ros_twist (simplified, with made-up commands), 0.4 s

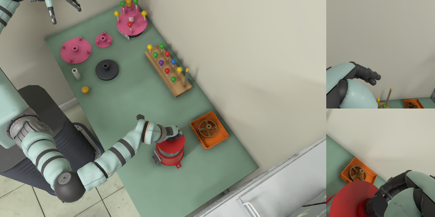R 443 -543 237, -3 0 -100, 92 -39 -3, 34, tips 14 16 104, 18 63 105, 3 63 105. L 404 -27 523, -6 -85 -53, -100 8 -2, 81, tips 13 10 103, 18 -89 104, 3 -89 105. Camera 201 -787 1335, 25 30 -92, 75 -66 0

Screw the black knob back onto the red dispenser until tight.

right_twist: {linear: {x: -0.002, y: -0.001, z: 0.001}, angular: {x: 0.00, y: -0.03, z: 1.90}}
right_gripper: {position: 0.032}
right_thumb: {thumb_x: -0.004, thumb_y: 0.011, thumb_z: 0.000}
right_index: {index_x: 0.000, index_y: 0.004, index_z: 0.000}
right_middle: {middle_x: 0.001, middle_y: 0.004, middle_z: 0.000}
left_twist: {linear: {x: 0.001, y: -0.002, z: 0.000}, angular: {x: 0.00, y: 0.00, z: 0.00}}
left_gripper: {position: 0.081}
left_thumb: {thumb_x: 0.000, thumb_y: 0.000, thumb_z: 0.000}
left_index: {index_x: 0.000, index_y: 0.000, index_z: 0.000}
left_middle: {middle_x: 0.000, middle_y: 0.000, middle_z: 0.000}
